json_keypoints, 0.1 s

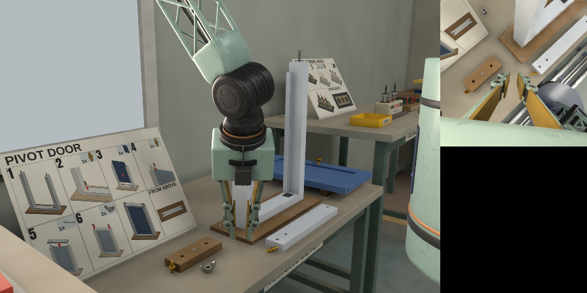R 467 108 79, 22 -26 -94, -77 -64 0, 22. Base. Camera -31 740 455, 64 -73 -23, -75 -66 -1
{"arm": {"points": [440.2, 140.0, 192.2, 483.0, 122.1, 79.5, 450.4, 94.9, 79.4]}, "base": [0.0, 0.0, 0.000]}

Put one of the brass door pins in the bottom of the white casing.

{"arm": {"points": [455.0, 170.2, 205.8, 497.2, 149.8, 93.3, 463.9, 123.5, 93.6]}}
